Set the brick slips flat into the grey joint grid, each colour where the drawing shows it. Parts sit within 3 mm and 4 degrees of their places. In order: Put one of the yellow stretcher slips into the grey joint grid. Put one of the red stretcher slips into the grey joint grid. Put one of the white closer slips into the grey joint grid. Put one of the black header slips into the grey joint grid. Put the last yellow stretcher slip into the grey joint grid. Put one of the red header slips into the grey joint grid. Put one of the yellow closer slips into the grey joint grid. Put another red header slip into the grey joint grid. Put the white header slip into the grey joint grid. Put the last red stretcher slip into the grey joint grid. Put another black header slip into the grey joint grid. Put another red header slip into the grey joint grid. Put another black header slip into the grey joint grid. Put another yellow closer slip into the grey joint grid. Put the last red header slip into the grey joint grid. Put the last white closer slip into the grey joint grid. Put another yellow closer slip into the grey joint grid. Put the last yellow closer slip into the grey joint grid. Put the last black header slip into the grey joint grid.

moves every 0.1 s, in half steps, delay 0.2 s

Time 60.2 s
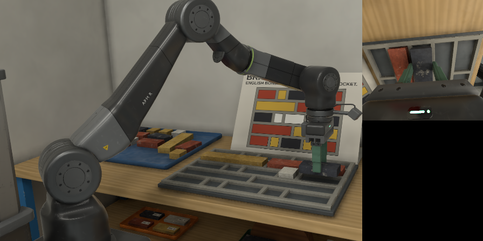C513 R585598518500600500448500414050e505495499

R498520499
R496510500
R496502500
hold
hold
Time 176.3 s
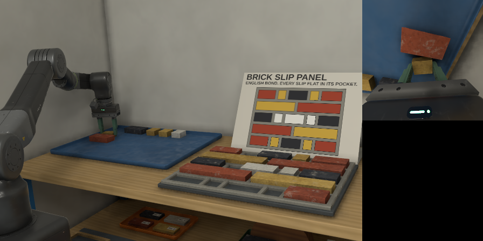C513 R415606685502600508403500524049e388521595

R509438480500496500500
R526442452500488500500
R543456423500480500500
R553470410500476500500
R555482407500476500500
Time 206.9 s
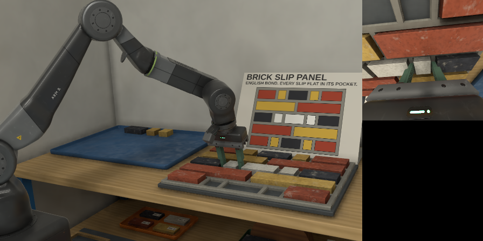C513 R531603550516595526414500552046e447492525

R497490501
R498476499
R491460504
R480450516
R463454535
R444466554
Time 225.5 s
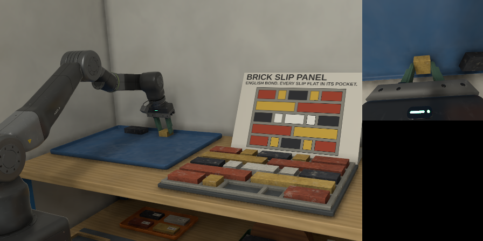C513 R476605677515596525414500551041e417524589

R503444490
R507436479
R520442450
R532456419
R538470404
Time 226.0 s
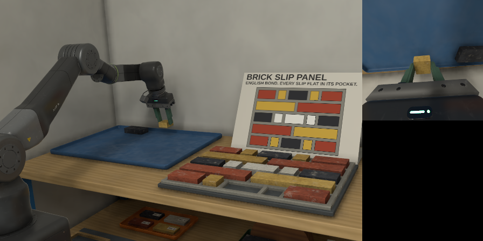C513 R477593674515596525414500551041e416518586

R540484399
R540492399
R539494398
R539496398
R540498399
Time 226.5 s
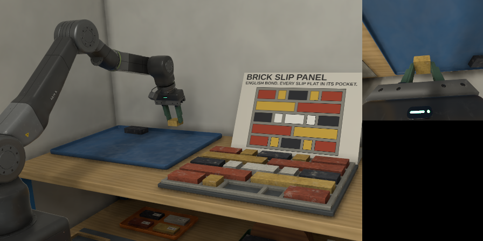C513 R489588648515596525414500551041e420501571

R540498399
R539498398
R539498398
R539498398
R540498399
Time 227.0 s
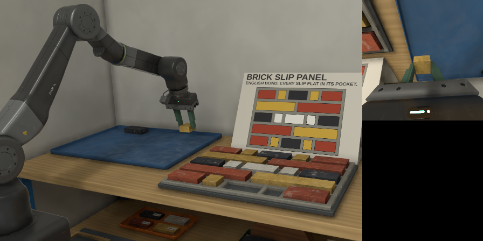C513 R500588620515596525414500551041e425491556

R540498399
R539498398
R539496398
R538498400
R538500400
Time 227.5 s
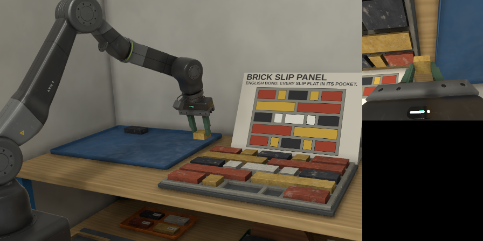C513 R512588592515596525414500551041e430486543

R540498401
R540496399
R539496398
R538498400500502500500
R538498400
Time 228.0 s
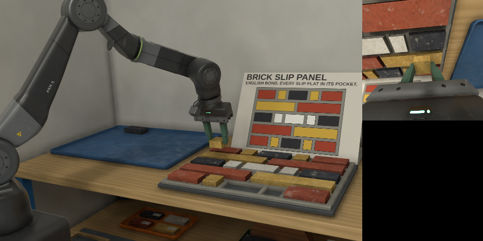C513 R524588565515596525414500551041e436485530

R540498401
R538498400
R539498398
R539498398
R538500400
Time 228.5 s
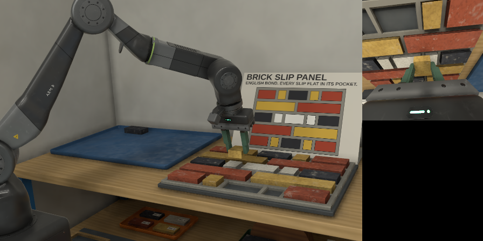C513 R535588537515596525414499551041e444487518

R538504400
R539508403
R532516415
R525520432
R517522452
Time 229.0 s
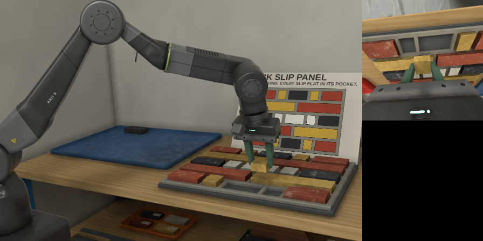C513 R547590510515596525414499551041e453493506

R510522469
R504512484
hold
hold
R497498501
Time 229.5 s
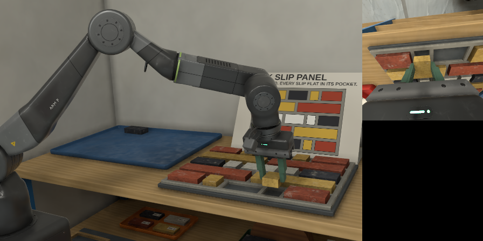C513 R551596500515596525414500552041e459499500

hold
hold
R497498501
R496498503
hold
R497496501
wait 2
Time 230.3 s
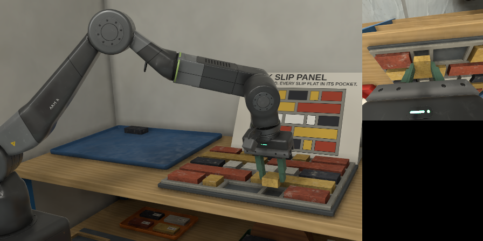C513 R550596501515596525414500552041e458499501

R498508499504500497500
R496520498507498495500
R496528498
R497528501
R499520502
R497512501
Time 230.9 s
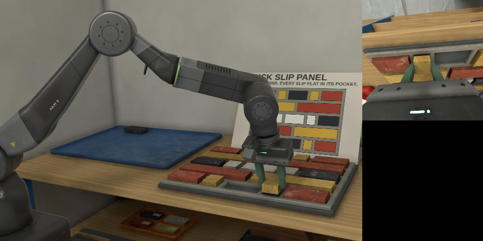C513 R550600500517594528414500551041e459500499

hold
hold
R498500499
hold
R498500499500500500515
R498500499500500500505
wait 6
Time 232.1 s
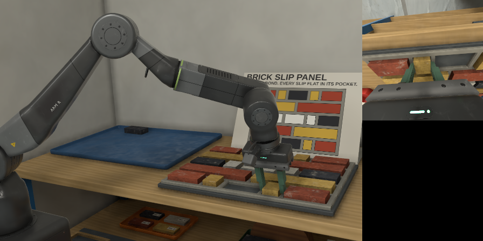C513 R550603500517595528414500551041e460501499

R497496501
R497482501
R496466503
R489454517
R478452536
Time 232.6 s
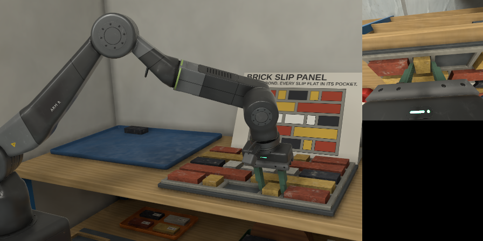C513 R550602500517595528414500551046e460501499

R463460564
R452474585500502500500
R447484594
R444492595500500500540
R444496595500500500540
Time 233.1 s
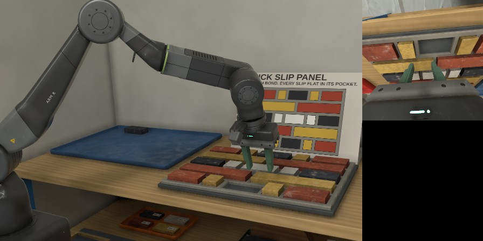C513 R543592514517594528414500551046e451491506

R446498596500500500540
R445498598499500502540
R444498597499500502540
R444498595500500500540
R444498595500502500524
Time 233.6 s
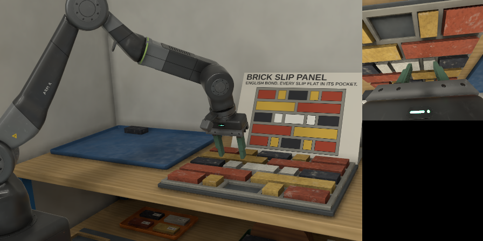C513 R528591540517595527414500552066e440484518

R444496595
R444498597
R446498596
R446498596
R444498597
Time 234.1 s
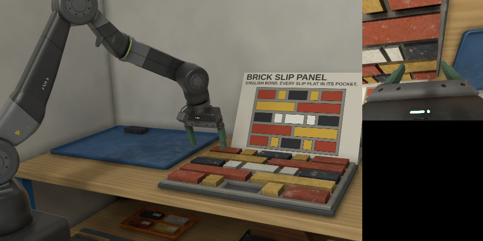C513 R513591567517595526415501553106e431481529

R444498597
R444498595
R444498595500502500500
R444498595
R446498596
